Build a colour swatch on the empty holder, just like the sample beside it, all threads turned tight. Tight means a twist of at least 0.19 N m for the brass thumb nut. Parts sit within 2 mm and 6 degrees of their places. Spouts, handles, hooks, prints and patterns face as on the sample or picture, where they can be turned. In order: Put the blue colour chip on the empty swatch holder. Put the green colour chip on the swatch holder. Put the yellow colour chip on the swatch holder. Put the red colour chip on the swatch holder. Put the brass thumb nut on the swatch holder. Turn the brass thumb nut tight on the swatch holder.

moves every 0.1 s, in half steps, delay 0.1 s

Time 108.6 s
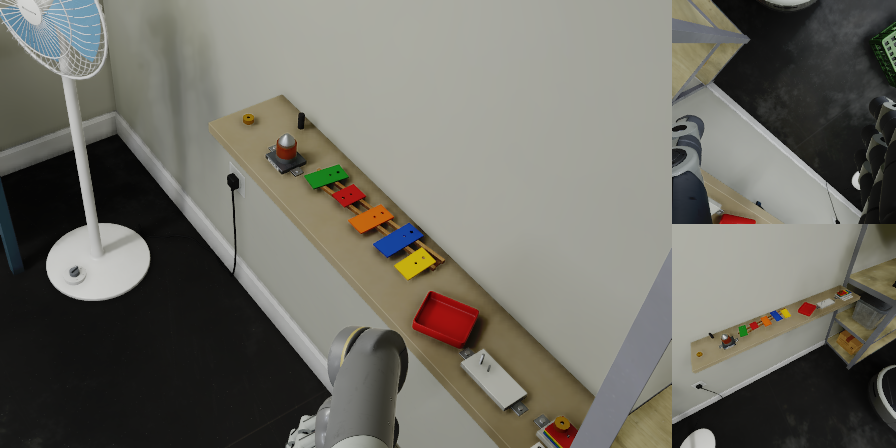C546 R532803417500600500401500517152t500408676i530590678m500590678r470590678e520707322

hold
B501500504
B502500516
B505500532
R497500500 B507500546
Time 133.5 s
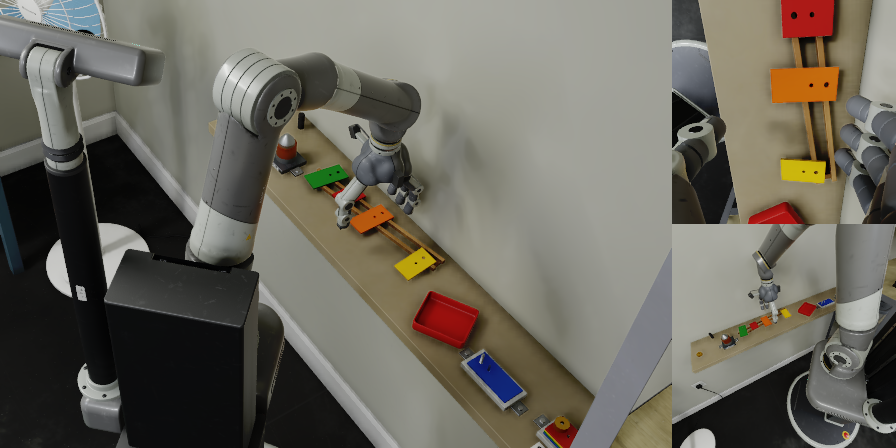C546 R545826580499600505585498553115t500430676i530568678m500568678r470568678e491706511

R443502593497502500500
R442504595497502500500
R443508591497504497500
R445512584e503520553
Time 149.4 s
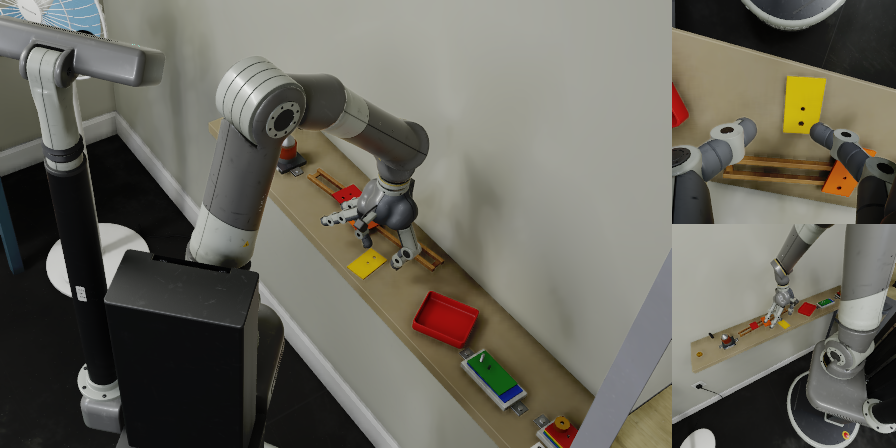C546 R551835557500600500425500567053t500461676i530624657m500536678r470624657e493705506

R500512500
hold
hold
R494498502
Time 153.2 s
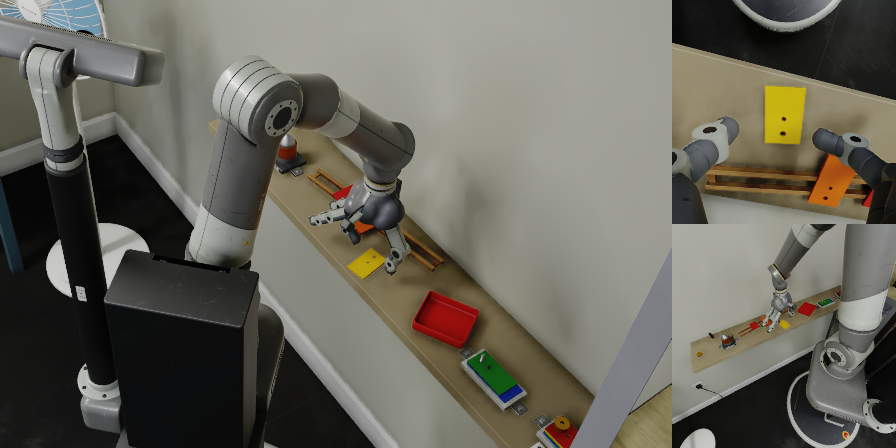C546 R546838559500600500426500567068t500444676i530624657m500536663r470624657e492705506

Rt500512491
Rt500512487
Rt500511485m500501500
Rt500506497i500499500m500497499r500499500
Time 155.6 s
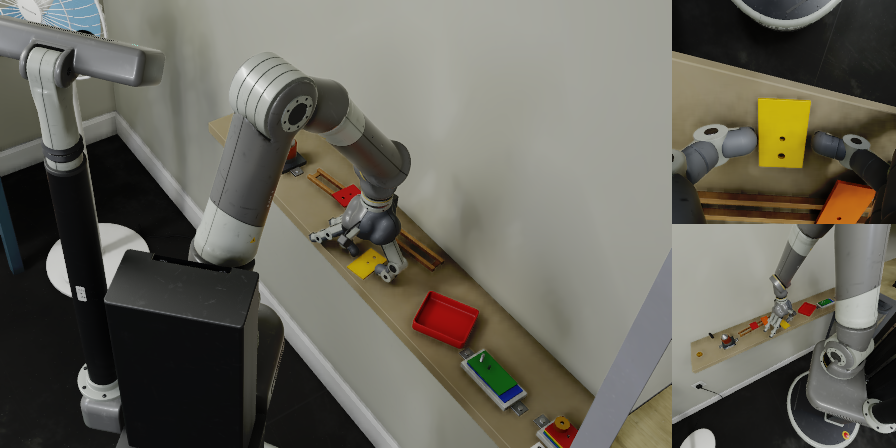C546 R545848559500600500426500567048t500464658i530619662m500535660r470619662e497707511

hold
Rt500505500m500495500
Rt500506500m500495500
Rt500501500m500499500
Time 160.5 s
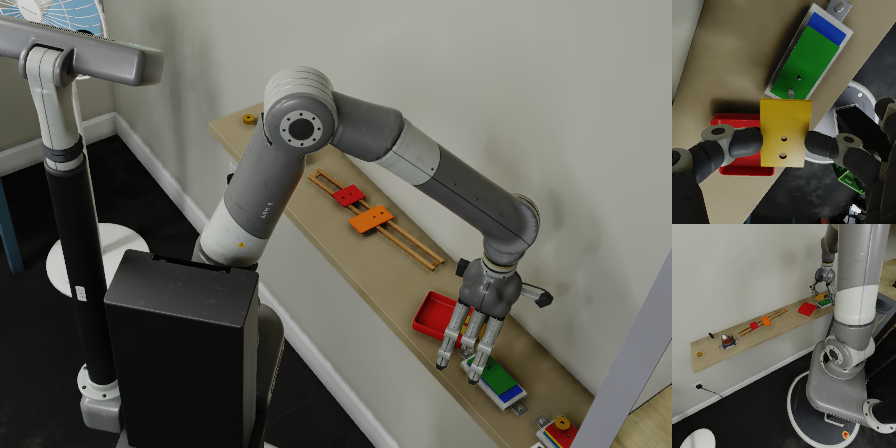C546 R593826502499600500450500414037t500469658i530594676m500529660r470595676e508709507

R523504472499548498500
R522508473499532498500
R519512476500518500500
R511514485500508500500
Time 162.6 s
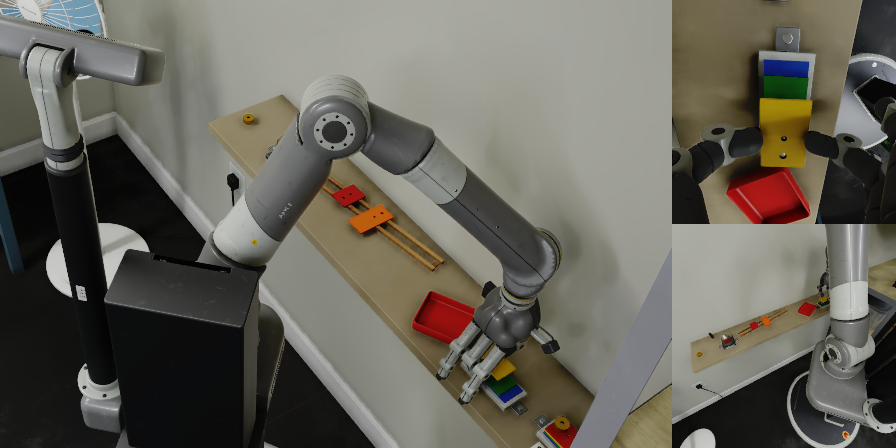C546 R601836494498600499420497441037t500469658i530594676m500529660r470595676e520715512

hold
R500504500
R500508500498500501500
R500508500
R500508500
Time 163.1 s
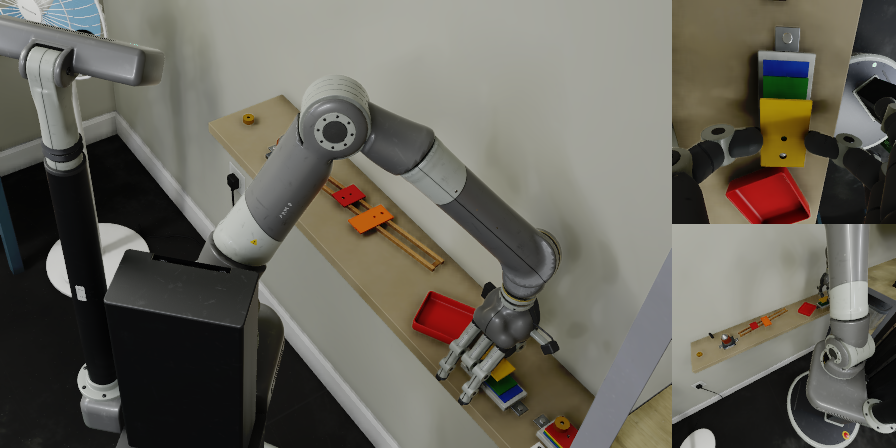C546 R601837494498600498420497441037t500469658i530594676m500529660r470595676e520715512

R499510498
R500510500
R500512500
R500512500
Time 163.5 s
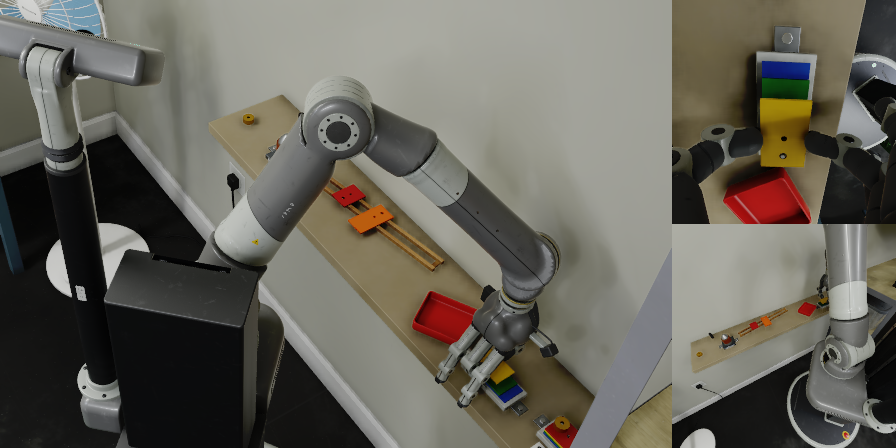C546 R601839494497600498420497441037t500469658i530594676m500529660r470595676e521716512

R500512500
R500510500
R500508500
R500504500
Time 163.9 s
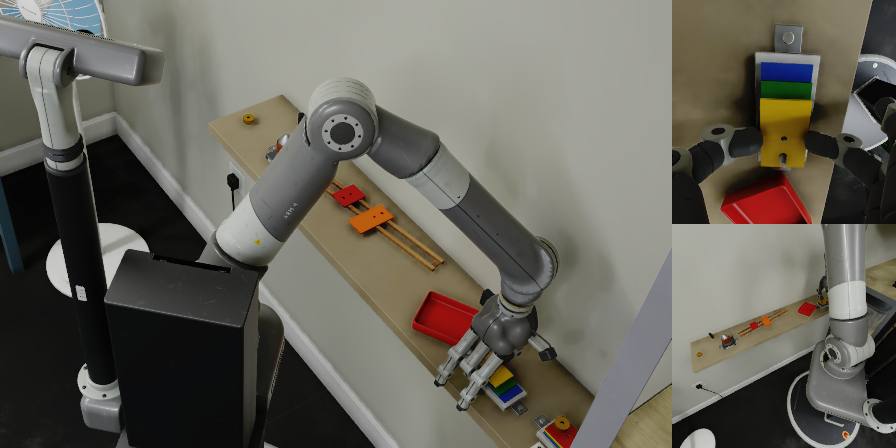C546 R601842494497600498420497441037t500469658i530594676m500529660r470595676e523717513

R500502500
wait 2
Rt500506498m500490496
Rt500502499m500496499
Rt500499500m500501500
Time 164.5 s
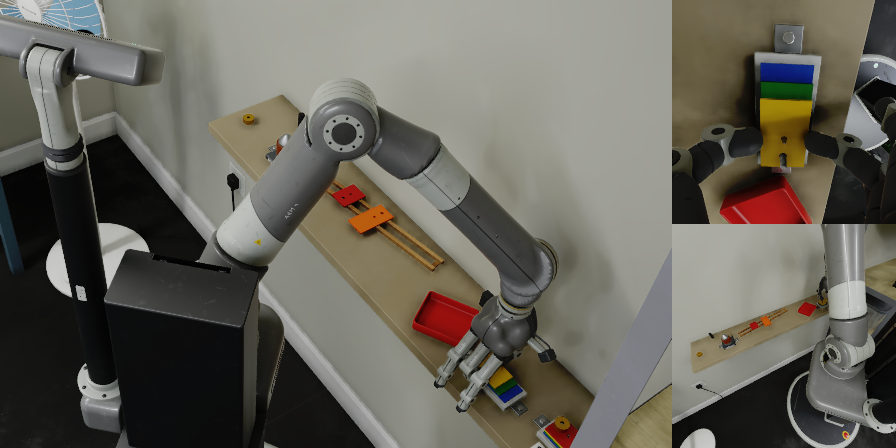C546 R601842494497600498420497441037t500469658i530594676m500529660r470595676e523717513

Rt500498500m500502500
Rt500496500m500504500
Rt500493502i500510495m500507502r500510495
Ri500519489r500517491
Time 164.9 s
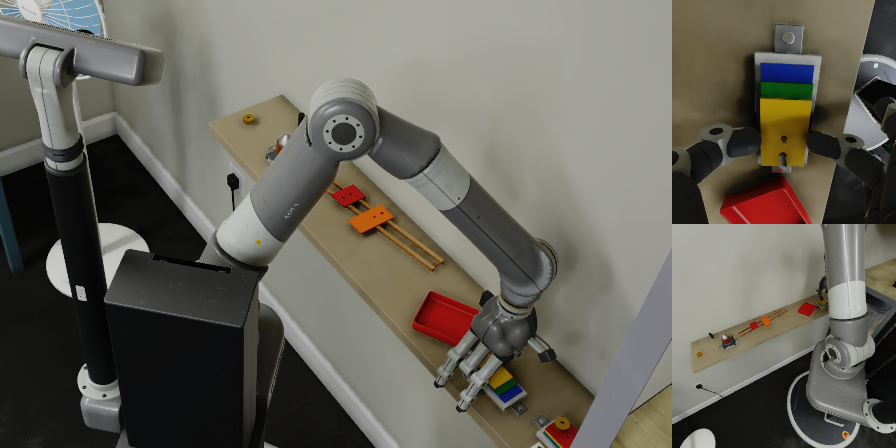C546 R601842494497600498420497441042t500467658i530595676m500531661r470595676e523717513

Ri500520488r500517490
R500498500i500518488r500516490
R500490500i500512491r500513491
R500482500i500508494r500510492
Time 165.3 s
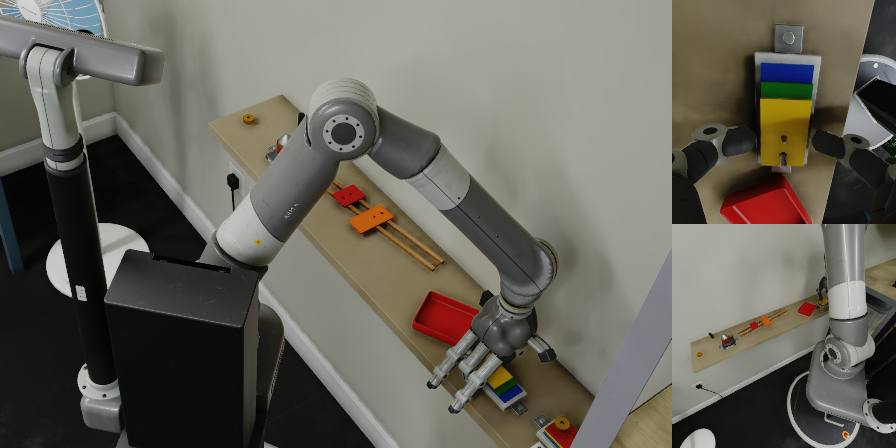C546 R601842494497600498420497441051t500462660i530618662m500536662r470617663e523717513

R498474501
R498472501i500502498r500503497
R500476500r500504496
R500484500i500501499
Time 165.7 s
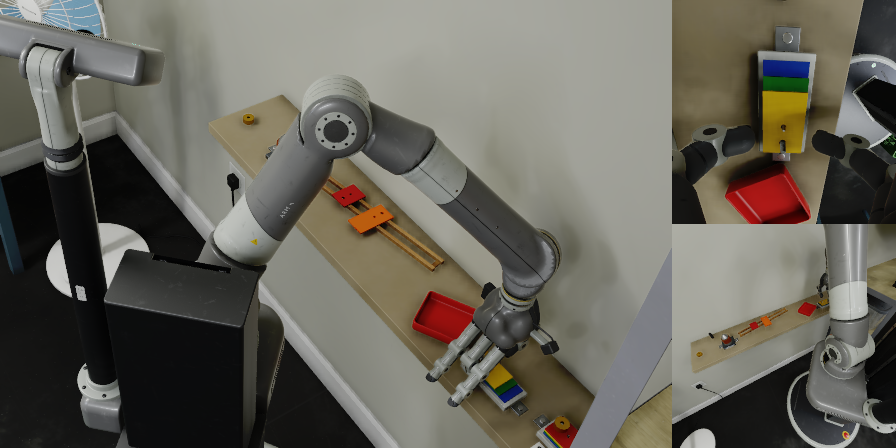C546 R601837494498600498420497441051t500462660i530624658m500536662r470621660e520716512

R500492500i500503497
hold
Ri500504496r500503497
hold
Rr500504496
Rt500494507i500500499m500507506r500500499
Rt500479515i500492506m500524515r500492506
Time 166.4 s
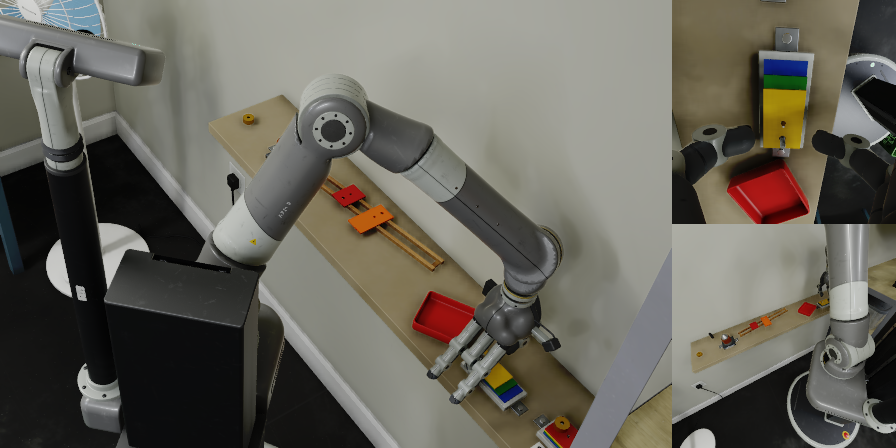C546 R601835494497600498420497441051t500462660i530621660m500536662r470621660e519715512

Rt500459516i500480513m500536516r500480513
Rt500458510i500475513m500539509r500476513
Ri500483508r500483508
Rt500485499
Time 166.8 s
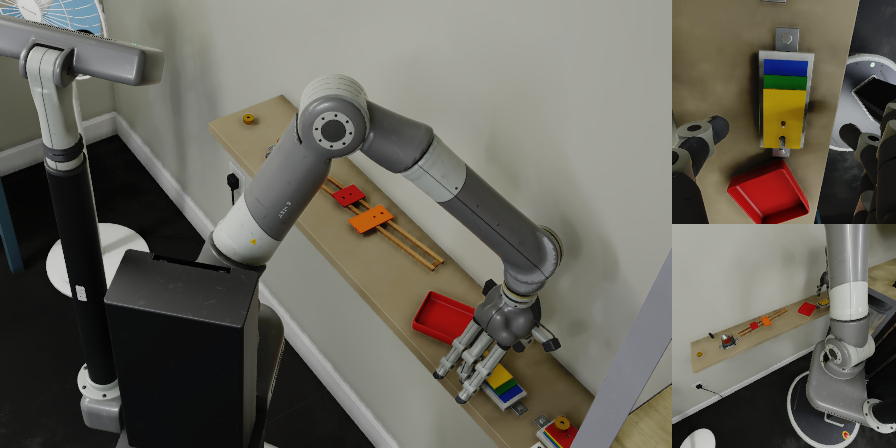C546 R601835494497600498420497441126t500425678i530600675m500574680r470600675e519715512

Rt500492498i500498500m500508499
Rm500506499
R500498500
R500486500
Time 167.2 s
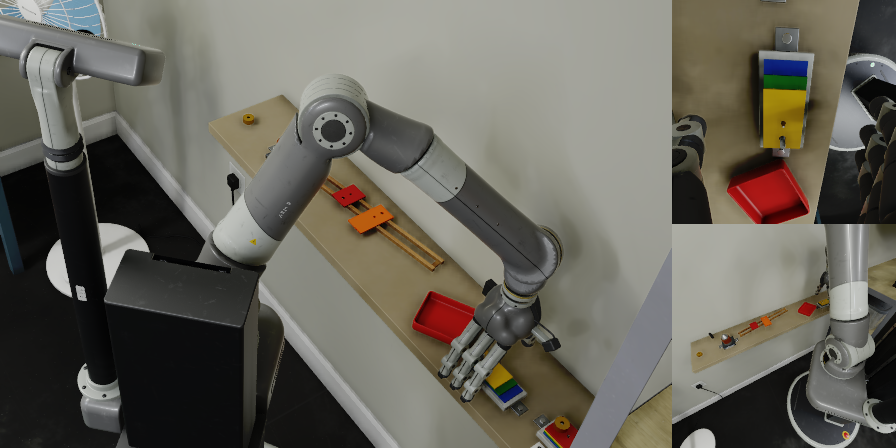C546 R601835494497600498420497441152t500409677i530590678m500590678r470591678e519715512

R500472500t500504500i500496500m500496500r500496500
R497470503500496500500t500512500i500488500m500488500r500488500
R495476507500492500500i500488500m500489500
R487482519500484500500t500509499i500489499m500490499r500490499
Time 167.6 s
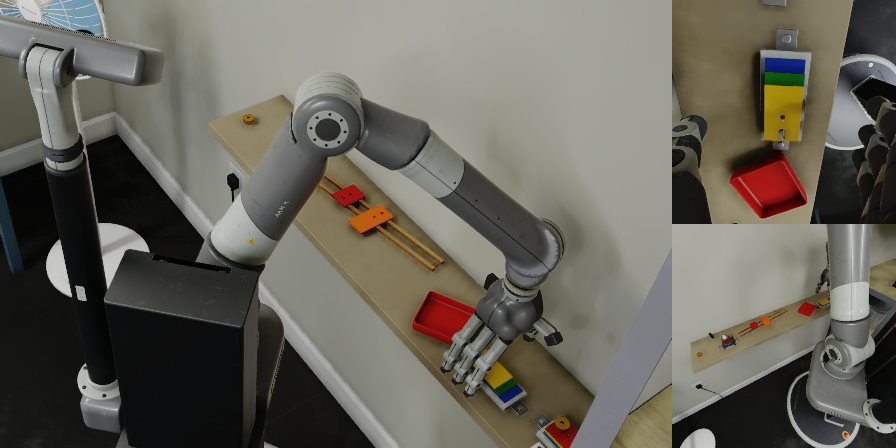C546 R600830494498600498420497440148t500413677i530584679m500585679r470585679e517714511

R476488531500476500500t500507499i500489499m500490499r500490499
R465490546500462500500t500507500i500489500m500489500r500489500
R456494559500448500500t500507500i500488500m500488500r500488500
R449496567500440500500t500507499i500487500m500488500r500488500
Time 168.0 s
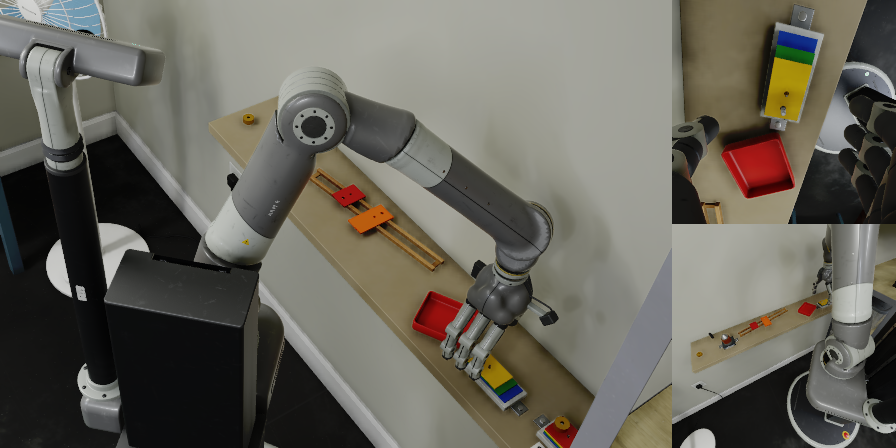C546 R597827499498600498430497428126t500423676i530571678m500572678r470572678e510711509

R446496572500438500500t500508499i500488500m500488500r500488500
R446498572500436500500t500508499i500489500m500488500r500488500
R446498572501434502500t500509500i500495500m500495500r500495500
R446500572501436502500t500510500i500496500m500495500r500495500
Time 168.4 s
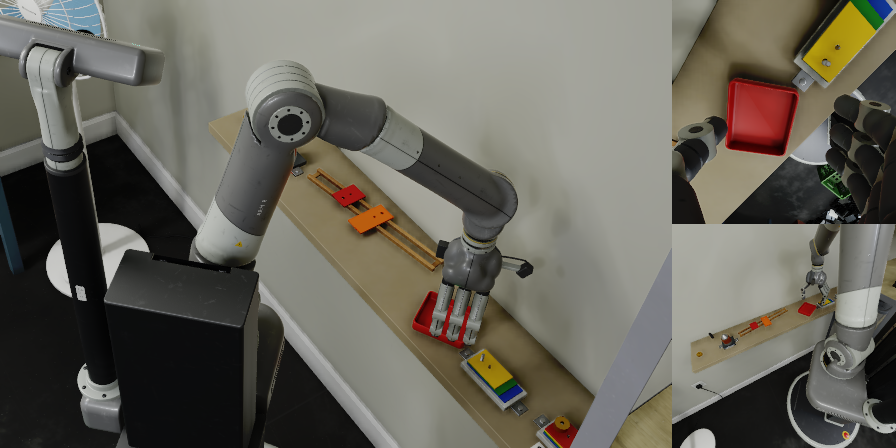C546 R586826515500600497470497405103t500431676i530556678m500557678r470558678e500707506

R447500574501436502500t500511500
R449500575501434502500t500501500i500499500m500499500r500499500
R449500575501436502500t500503500i500497500m500496500r500496500
R449500575501436502500t500504500i500499500m500499500r500499500
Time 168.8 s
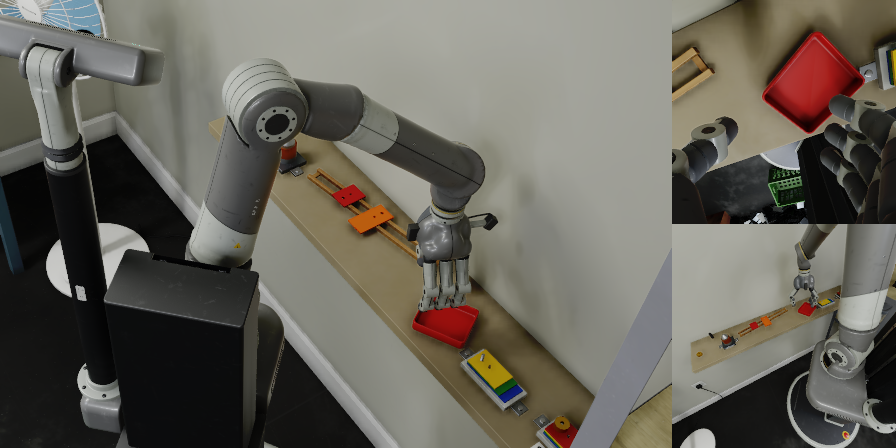C546 R573826533501600498527497404086t500442676i530551678m500551678r470552678e494705504

R450498577501436502500
R453500577500436500500t500501500
R454500579500436500500t500504500i500498500m500498500r500498500
R454500579501434502500t500503500i500501500m500501500r500501500
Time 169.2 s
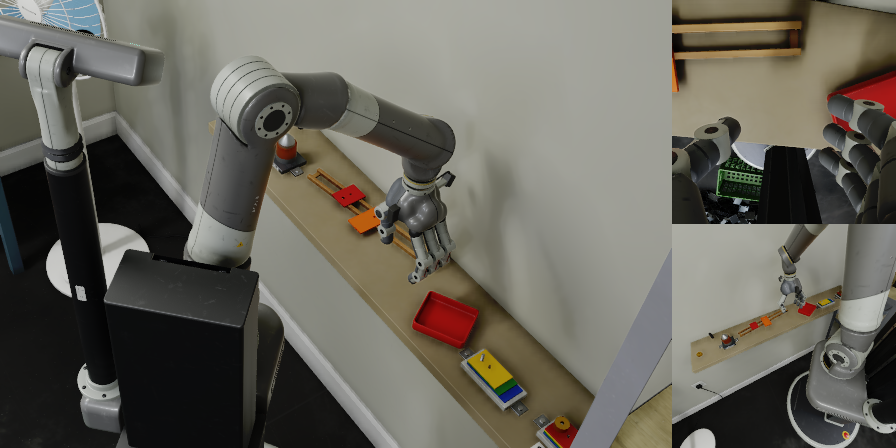C546 R563826548502600498566497425082t500445676i530550678m500550678r470550678e491705505

R454500579501434502500t500502500m500501500r500501500
R457500579501436502500r500501500
R457500579501436502500
R458500580501436502500
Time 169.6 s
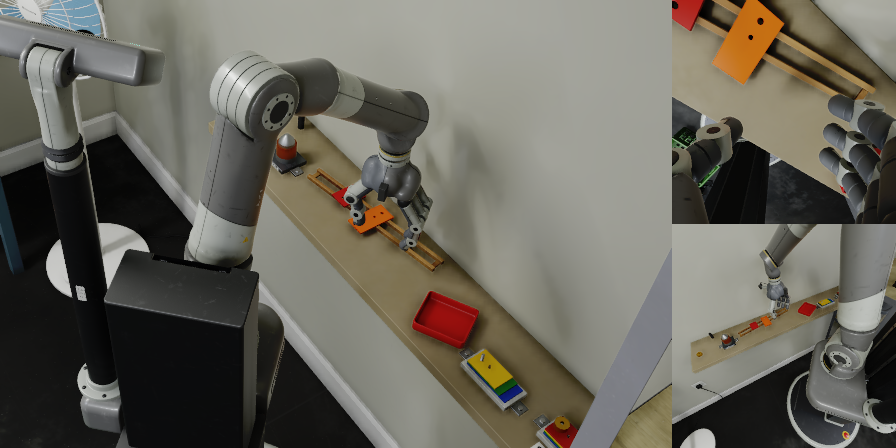C546 R551826569502600499596498473081t500447676i530550678m500550678r470551678e490705510

R458502580501436502500
R460506579501436502500
R461508581501436502500
R464512575501440502500
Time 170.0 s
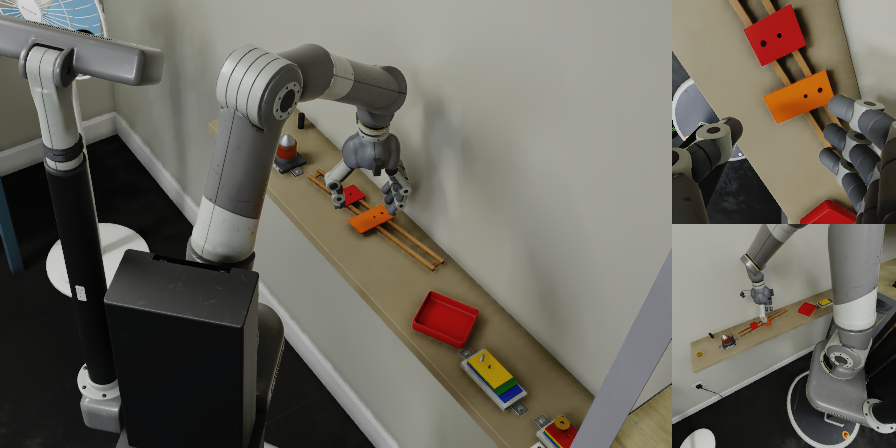C546 R542827586502600500597499523081t500447676i530550678m500550678r470551678e492707517

R469516566501448502500e517516533
R479522549502466499500e518516530
R487528534502482499500
R493528519501492502500
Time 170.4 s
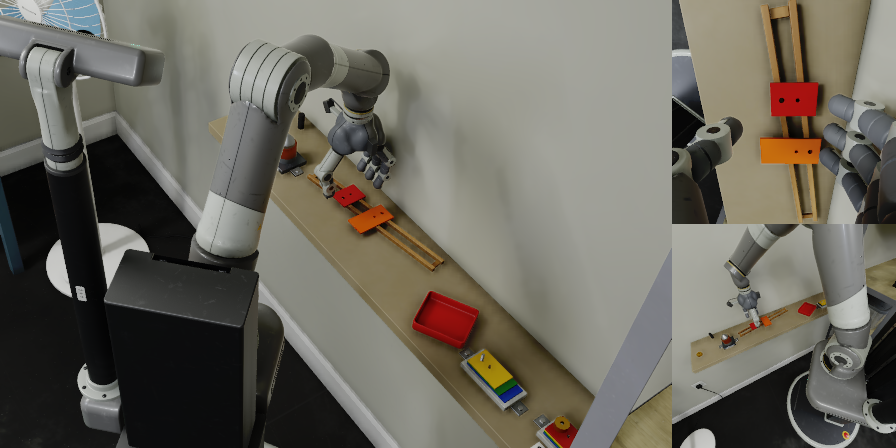C546 R536831601501600500582499558081t500447676i530550678m500550678r470551678e495711525

R501524507
R503512500
R502504499502500499500
hold
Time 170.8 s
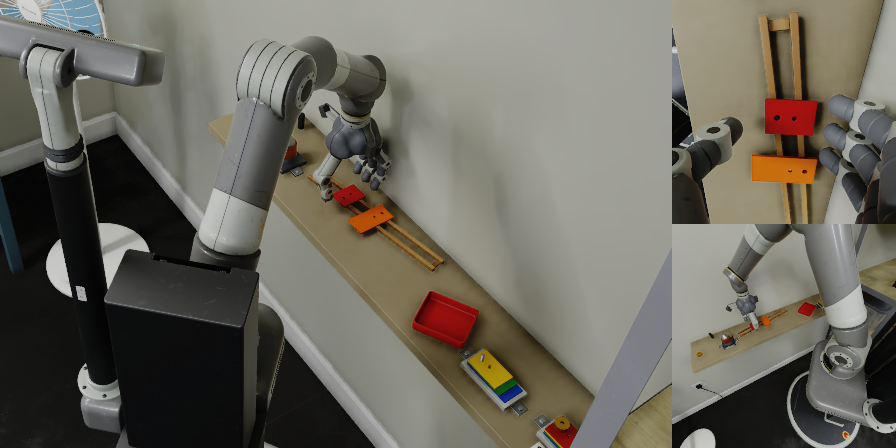C546 R535836604500600500579499561081t500447676i530550678m500550678r470551678e497713529

hold
R503508500
R503518500
R501522502
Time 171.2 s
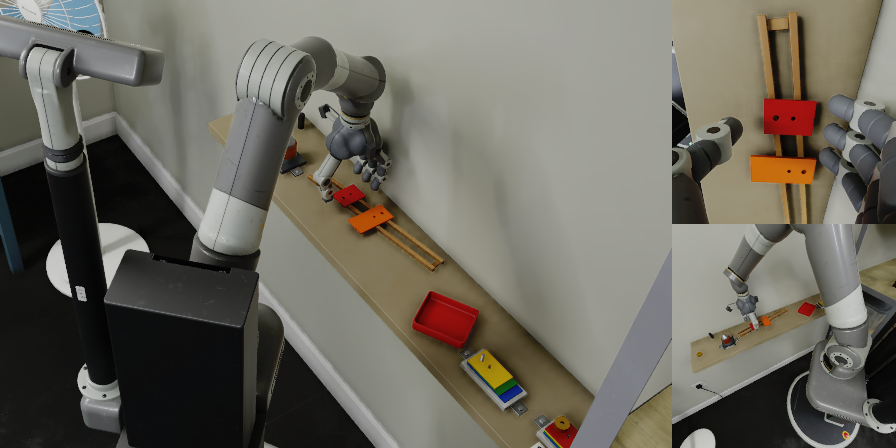C546 R535836604501600501579498561081t500447676i530550678m500550678r470551678e497713529

R501520502
R500518500
R500516500
R500514500
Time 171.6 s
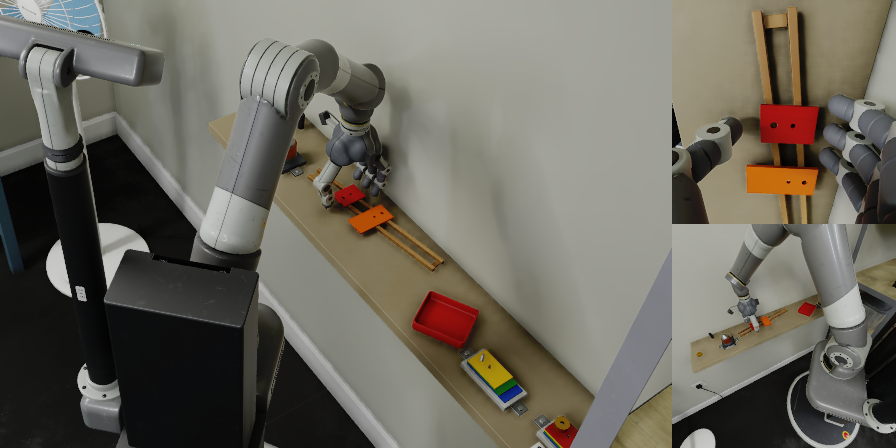C546 R535841604501600501579499561081t500447676i530550678m500550678r470551678e498714532

R500512500500502500500t500504500i500496500m500496500r500496500
Rt500512500i500488500m500488500r500488500
R500500500500502500500t500512500i500488500m500488500r500488500
Rt500512500i500490500m500490500r500495500
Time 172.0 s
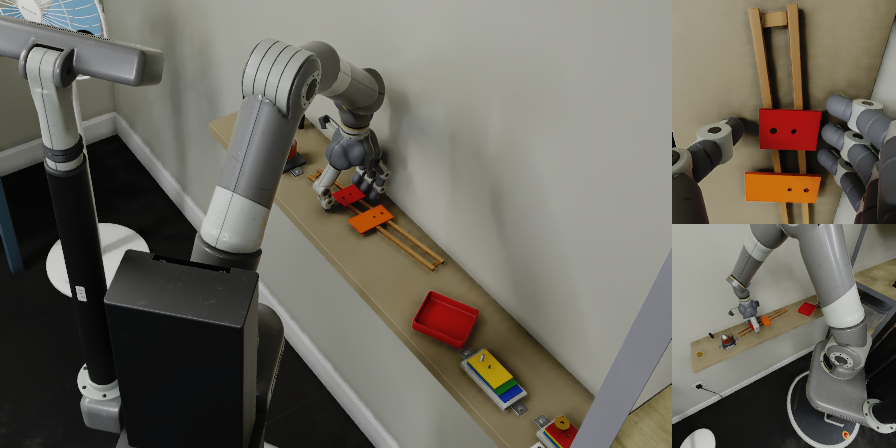C546 R535843604501600501580499560073t500450676i530546678m500546678r470546678e499715533

Rt500505500r500495500
Rt500505500
Rt500503500i500499500r500498500
R502502499500498500500t500507498i500498499m500497499r500498499
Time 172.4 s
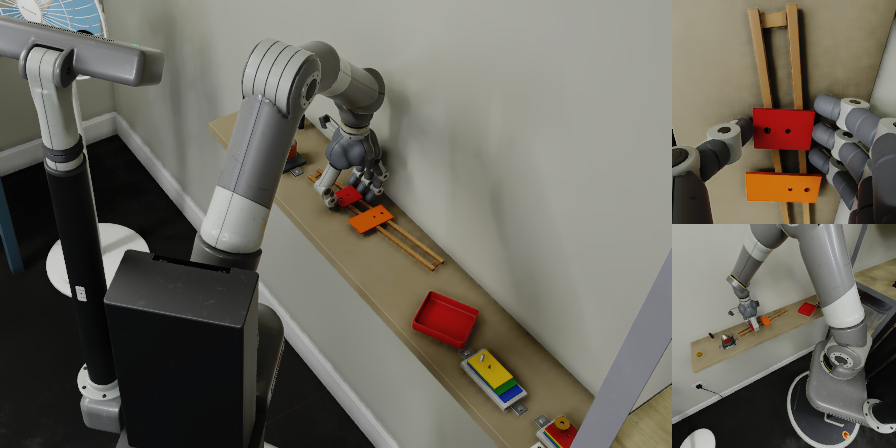C546 R535843604501600501580499560057t500458676i530537678m500538678r470538678e499715533

Rt500509498i500497499m500495499r500497499
hold
Rt500509499i500495500m500492499r500496500
hold
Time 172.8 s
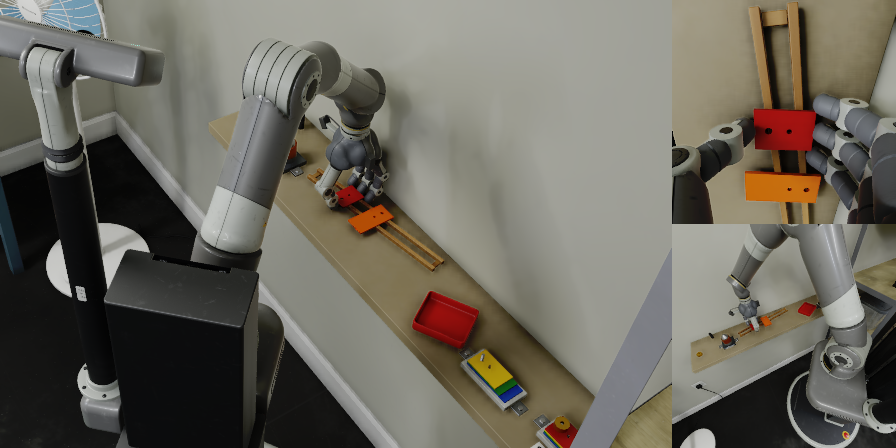C546 R536843604501600501580499561055t500460675i530536678m500539678r470535678e499715533

Rm500491499
R500500500
R500490500t500508499m500492499r500498500
R500476500t500507499i500497499m500494499
R500462497502502499500t500506499i500498499r500499499
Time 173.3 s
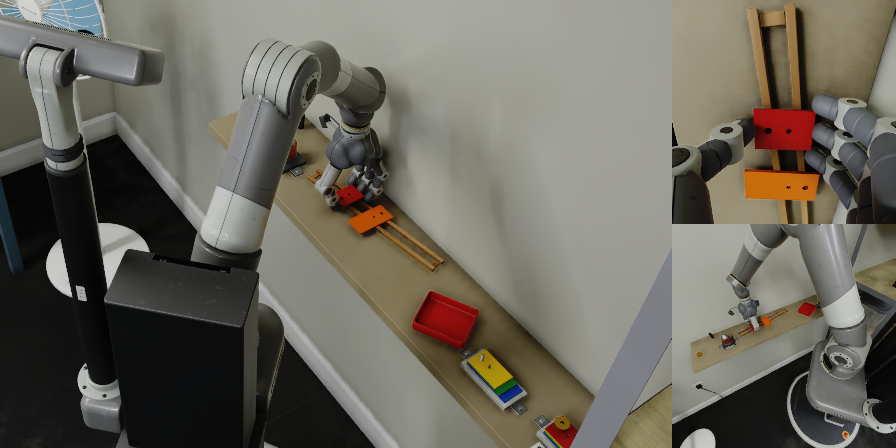C546 R536842604501600500580499561055t500460676i530535678m500538678r470535678e499715532

R505456490502508499500m500495499
R513450475500516500500t500505499m500494499r500500499
R525448458498524501500t500506499r500499500
R535454439498530501500t500507499m500493499
